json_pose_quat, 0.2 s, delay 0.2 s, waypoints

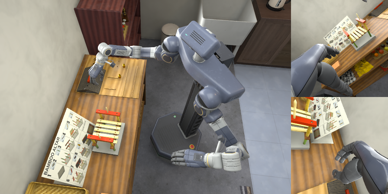R 568 -298 289, 0 1 -100, 93 37 0, 26, tips 15 27 124, 24 67 125, 6 67 125, -10 40 66, -21 40 59. L 313 409 395, 19 -15 -97, -77 60 -24, 96, tips 15 12 123, 21 -106 124, 4 -106 125, -13 -107 122, -28 -104 102. Base. Camera 590 567 1374, -21 -49 -85, -92 39 0
{"right": {"position": [0.568, -0.298, 0.289], "rotation": [0.004, -0.563, -0.827, -0.001], "gripper": 0.026, "thumb": [0.015, 0.027, 0.124], "index": [0.024, 0.067, 0.125], "middle": [0.006, 0.067, 0.125], "ring": [-0.010, 0.040, 0.066], "little": [-0.021, 0.040, 0.059]}, "left": {"position": [0.313, 0.409, 0.395], "rotation": [0.052, -0.436, 0.892, -0.109], "gripper": 0.096, "thumb": [0.015, 0.012, 0.123], "index": [0.021, -0.106, 0.124], "middle": [0.004, -0.106, 0.125], "ring": [-0.013, -0.107, 0.122], "little": [-0.028, -0.104, 0.102]}, "base": [0.000, 0.000, 0.000]}

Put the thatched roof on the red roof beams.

{"right": {"position": [0.586, -0.382, 0.249], "rotation": [0.002, -0.682, -0.731, -0.001], "little": [-0.021, 0.040, 0.060]}, "left": {"position": [0.312, 0.409, 0.395], "rotation": [0.056, -0.436, 0.892, -0.105]}, "base": [0.000, -0.001, 0.001]}
